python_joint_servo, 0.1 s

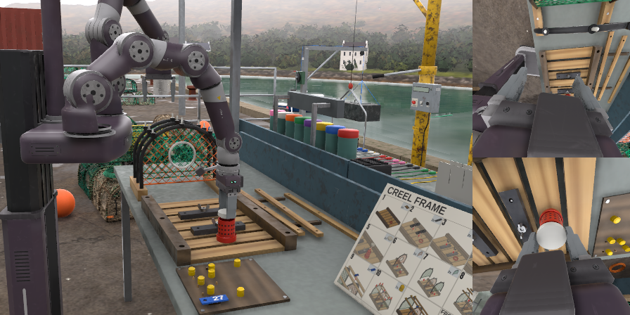R joints -22 50 35 73 1 22 8, 445 -34 108, -1 0 -100, 22 -98 0, 56. L joints 52 0 8 126 0 47 36, 232 406 418, 0 0 -100, 100 -4 0, 94. Torso joints 828. Base. Camera 258 -1454 591, 14 97 -21, 99 -14 2
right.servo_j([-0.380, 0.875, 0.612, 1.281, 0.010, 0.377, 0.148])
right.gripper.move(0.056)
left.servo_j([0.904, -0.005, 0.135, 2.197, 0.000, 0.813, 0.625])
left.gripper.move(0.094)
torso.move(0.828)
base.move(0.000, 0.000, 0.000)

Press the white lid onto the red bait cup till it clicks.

right.servo_j([-0.382, 0.892, 0.613, 1.270, 0.010, 0.369, 0.149])
right.gripper.move(0.046)
